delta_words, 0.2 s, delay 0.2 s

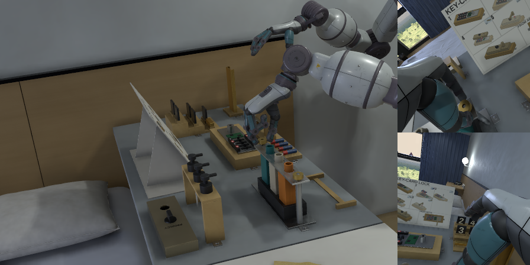R 240 464 1957, -39 84 -38, -92 -40 4, 119, tips 21 -14 152, 30 130 154, 6 130 154. L 132 579 1417, 0 100 0, 97 0 24, 12, tips 22 -36 153, 23 -81 155, 9 -55 78. Camera 737, -4 36 93, 99 10 0

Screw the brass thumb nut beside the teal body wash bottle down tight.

R right 0t500500500i500500500m500500500 L right 1 down 1 tipnear 1 tipleft 3 open 16t500513500i499487500m500502509
